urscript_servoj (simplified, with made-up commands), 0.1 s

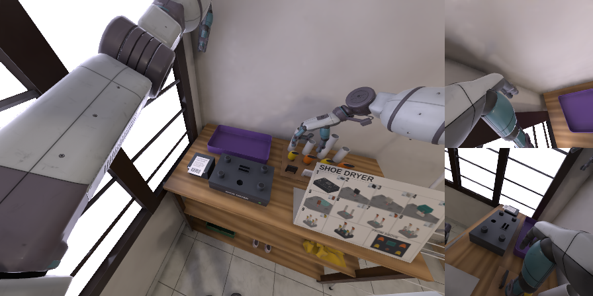R joints 106 73 -109 93 128 -60 -58, 600 -416 221, -16 7 -98, 39 92 0, 60, tips 22 0 153, 22 107 154, 8 54 93. L joints 106 -5 -36 29 22 -101 13, 924 46 548, -26 23 -94, -96 -4 26, 119, tips 21 14 152, 30 -130 154, 6 -130 154. Torso joints 551. Base. Camera 133 -4 711, 69 -3 -72, -5 -100 0
right: servoj([1.8415, 1.2680, -1.8958, 1.6238, 2.2419, -1.0530, -1.0209])
right: rq_move(126)
right: set_thumb([0.022, 0.000, 0.153])
right: set_index([0.022, 0.107, 0.154])
right: set_middle([0.008, 0.054, 0.093])
left: servoj([1.8477, -0.0823, -0.6246, 0.5023, 0.3764, -1.7605, 0.2284])
left: rq_move(0)
left: set_thumb([0.021, 0.014, 0.152])
left: set_index([0.030, -0.130, 0.154])
left: set_middle([0.006, -0.130, 0.154])
set_torso([0.551])
set_base([0.000, 0.000, 0.0000])

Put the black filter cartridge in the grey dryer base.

right: servoj([1.7627, 1.2409, -1.9159, 1.5871, 2.2609, -0.9804, -1.0926])
right: rq_move(152)
right: set_thumb([0.022, 0.011, 0.153])
right: set_index([0.022, 0.103, 0.154])
left: servoj([1.8484, -0.0852, -0.6249, 0.4922, 0.3765, -1.7548, 0.2266])
left: set_thumb([0.021, 0.013, 0.152])
set_base([0.000, 0.000, 0.0004])
